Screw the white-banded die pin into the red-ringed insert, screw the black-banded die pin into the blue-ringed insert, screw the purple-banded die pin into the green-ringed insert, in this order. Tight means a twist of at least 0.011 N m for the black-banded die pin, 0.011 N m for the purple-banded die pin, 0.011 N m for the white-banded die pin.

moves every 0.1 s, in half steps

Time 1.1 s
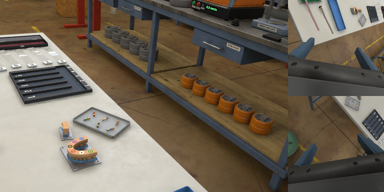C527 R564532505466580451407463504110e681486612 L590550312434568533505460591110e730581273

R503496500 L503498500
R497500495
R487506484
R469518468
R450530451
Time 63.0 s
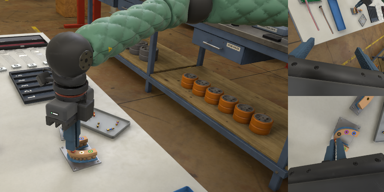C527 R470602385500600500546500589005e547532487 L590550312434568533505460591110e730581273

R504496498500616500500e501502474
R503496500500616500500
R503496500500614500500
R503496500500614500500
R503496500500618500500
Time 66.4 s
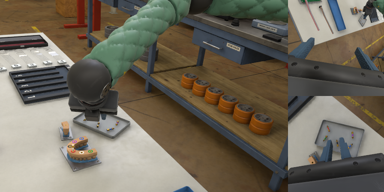C527 R480602422501577564600500498020e547526490 L590550312434568533505460591110e730581273

hold
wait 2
R502502501502500501492
R502510501
R502516501
R502516501
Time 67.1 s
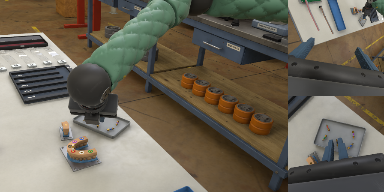C527 R480605422501576565600500498012e547527489 L590550312434568533505460591110e730581273

R503514500
R503510500
R504506501
R504502501
hold
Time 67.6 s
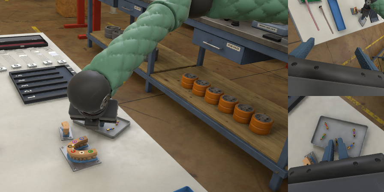C527 R480608422501576565600500498012e547529489 L590550312434568533505460591110e730581273

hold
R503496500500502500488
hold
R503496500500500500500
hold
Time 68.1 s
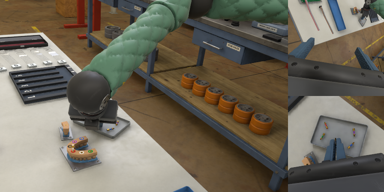C527 R480609422501576565600500498005e547529489 L590550312434568533505460591110e730581273

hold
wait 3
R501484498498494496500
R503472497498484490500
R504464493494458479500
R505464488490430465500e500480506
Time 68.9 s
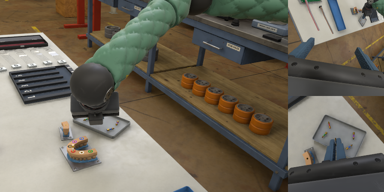C527 R480604421497578562598490518005e547526491 L590550312434568533505460591110e730581273

R505468485491414458500e502478513
R506472484494406458500e503480515
R505476485497402461500e501482514
R503480484501400462500
R502482486506402466500
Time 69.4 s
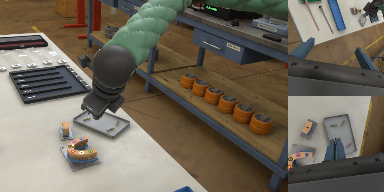C527 R480599417478584549543463582005e548519499 L590550312434568533505460591110e730581273

R500482484507400467500
R499484486512398471500
R499486486515398473500e502488510
R497488485520398477500e504486511
R495488485521398481500e502488507
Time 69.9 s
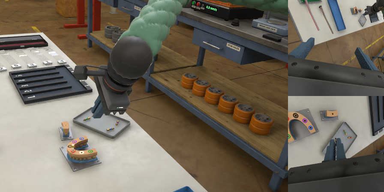C527 R479596413461586533454451574004e549515507 L590550312434568533505460591110e730581273

R495492485526396485500
R496492483529400488500
R494492482533400492500
R494492482535400496500e502488501
R493494481538402501500
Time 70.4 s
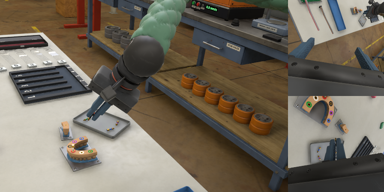C527 R477595408446583515416446496004e551512513 L590550312434568533505460591110e730581273

R494494479541404504500
R494498479544404507500
R494500479547404509500e499512502
R494502479549410513500e499514502
R497504479551412517500e498510499
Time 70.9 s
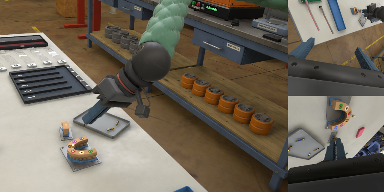C527 R475596403434575497459460418004e552512517 L590550312434568533505460591110e730581273

R498504477553412522500e497518497
R500506479552418526500e497518497
R500510484546430523500e497510492
R500510487537446521500e497522497
R501510493524468512500e495528493
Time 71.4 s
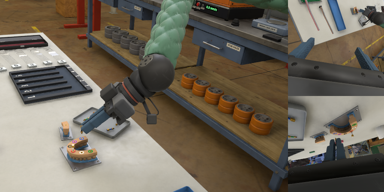C527 R474599398426565482521497402004e552514520 L591550312434568533505460591110e730581273

R503512497512484508500
R503504497505494504500
R503500500502498501500
hold
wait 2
R503498500
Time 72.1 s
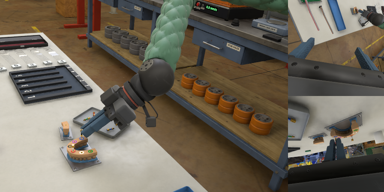C527 R474601398426565481525500403004e552517521 L590550312434568533505460591110e730581273

R503500497501500498500
R503500497
R503500500
R503500503
R503500500
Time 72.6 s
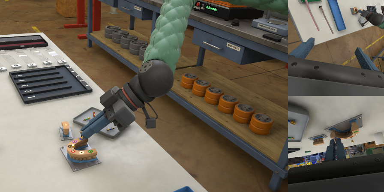C527 R474602398427565481525501403005e552517520 L590550312434568533505460591110e730581273

hold
hold
hold
R503496500498506499500
R503496500498514499500
R504496498500526500500
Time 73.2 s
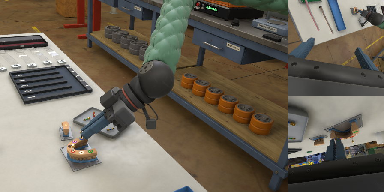C527 R474602398426566484521500402005e552517519 L590550312434568533505460591110e730581273

R503496497500532500500
R503496497500536500500
R503496497499536502500
R503496497499536502500
R503496497500536500500e489500427
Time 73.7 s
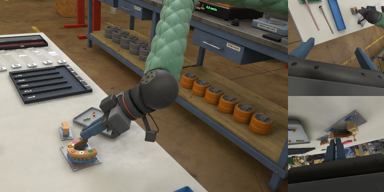C527 R474602398425565508490500400005e549517507 L590550312434568533505460591110e730581273

R501496498500538500500
R503496497500536500500
R501496498499536502500
R501496498499536502500
R501496498499536502500
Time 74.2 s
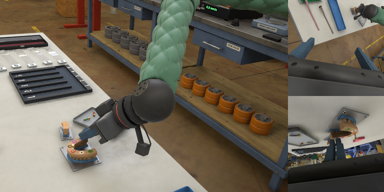C527 R474602397430565529462501408005e547518493 L590550312434568533505460591110e730581273

R501496498500536500500
R501496498500536500500
R501496498499538502500
R501496498499536502500
R501496498500536500500
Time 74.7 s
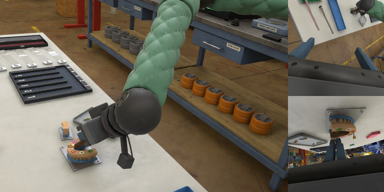C527 R474602397445565552431501427005e547520480 L590550312434568533505460591110e730581273

R501496498500536500500
R501496498499536502500
R501496498499528502500
R501496498500520503500
hold
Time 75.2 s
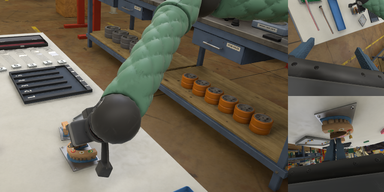C527 R473602397462565565414501449004e547524470 L590550312434568533505460591110e730581273

R503496500500504500500
hold
hold
R503494500
R503492500
hold
